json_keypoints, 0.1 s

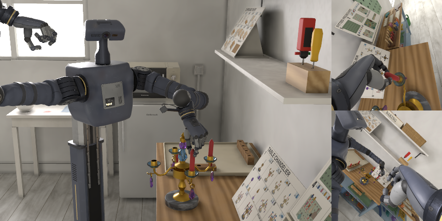R 219 -381 689, 17 30 -94, 47 81 34, 13, tips 18 27 107, 18 67 108, 6 43 74, -10 40 66, -22 39 60. L 592 7 286, -3 2 -100, -97 23 4, 6, tips 15 -32 124, 15 -61 125, 6 -45 63, -10 -43 56, -22 -42 51. Base. Camera 1444 -1076 829, -65 71 -26, 73 68 1
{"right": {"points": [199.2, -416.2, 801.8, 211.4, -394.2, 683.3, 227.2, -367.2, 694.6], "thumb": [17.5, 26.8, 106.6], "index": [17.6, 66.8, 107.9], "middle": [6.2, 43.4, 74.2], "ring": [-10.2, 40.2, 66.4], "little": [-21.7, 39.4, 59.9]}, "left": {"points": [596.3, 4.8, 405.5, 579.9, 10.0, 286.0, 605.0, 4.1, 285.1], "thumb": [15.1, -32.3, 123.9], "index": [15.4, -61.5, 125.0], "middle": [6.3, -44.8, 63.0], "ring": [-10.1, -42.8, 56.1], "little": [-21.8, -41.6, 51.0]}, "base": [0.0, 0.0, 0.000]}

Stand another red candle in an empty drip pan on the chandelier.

{"right": {"points": [199.2, -416.3, 801.8, 211.4, -394.3, 683.3, 227.2, -367.3, 694.6], "thumb": [17.5, 26.7, 106.8], "index": [17.6, 66.7, 107.8], "middle": [6.2, 43.4, 74.3], "ring": [-10.2, 40.2, 66.0], "little": [-21.4, 39.4, 60.0]}, "left": {"points": [596.4, 4.7, 397.3, 582.8, 9.2, 277.8, 602.3, 4.6, 277.0], "thumb": [15.9, -47.0, 119.0], "index": [17.4, -47.6, 120.6], "ring": [-10.3, -42.3, 56.4], "little": [-21.4, -41.5, 51.2]}, "base": [0.1, 0.0, 0.000]}
